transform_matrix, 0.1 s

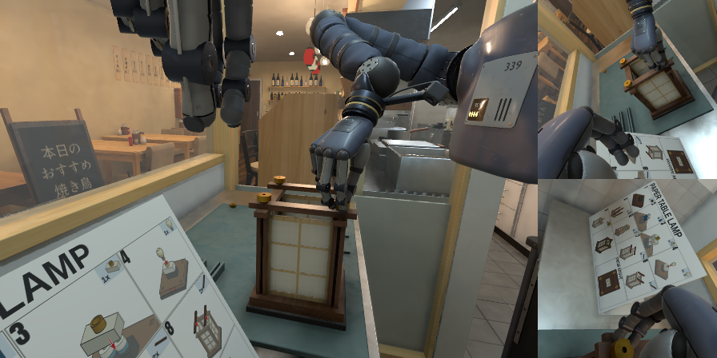R 382 85 238, 0 0 -100, 68 73 0, 15, tips 11 29 124, 24 59 125, 5 60 125, -10 40 59, -21 40 54. L 521 370 383, 0 0 -100, 0 100 0, 20, tips 15 -29 124, 24 -65 125, 6 -64 125, -10 -40 66, -21 -39 60. Base. Camera 482 520 380, 4 -97 -24, -100 -5 2
right matrix: -0.733 0.681 0.000 0.382 0.681 0.733 0.002 0.085 0.001 0.002 -1.000 0.238; gripper: 0.015; thumb: 0.011 0.029 0.124; index: 0.024 0.059 0.125; middle: 0.005 0.060 0.125; ring: -0.010 0.040 0.059; little: -0.021 0.040 0.054
left matrix: -1.000 0.003 -0.001 0.521 0.003 1.000 -0.001 0.370 0.001 -0.001 -1.000 0.383; gripper: 0.020; thumb: 0.015 -0.029 0.124; index: 0.024 -0.065 0.125; middle: 0.006 -0.064 0.125; ring: -0.010 -0.040 0.066; little: -0.021 -0.039 0.060
base: 0.000 0.000 0.000

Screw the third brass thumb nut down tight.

right matrix: -0.651 0.759 0.000 0.383 0.759 0.651 0.002 0.084 0.002 0.001 -1.000 0.238; gripper: 0.001; thumb: 0.019 0.054 0.115; index: 0.021 0.045 0.120; middle: 0.005 0.047 0.120; ring: -0.010 0.041 0.058; little: -0.020 0.040 0.053
left matrix: -1.000 0.003 -0.001 0.521 0.003 1.000 -0.001 0.370 0.001 -0.001 -1.000 0.384; thumb: 0.015 -0.029 0.125; index: 0.023 -0.064 0.126; ring: -0.010 -0.040 0.065; little: -0.021 -0.039 0.059
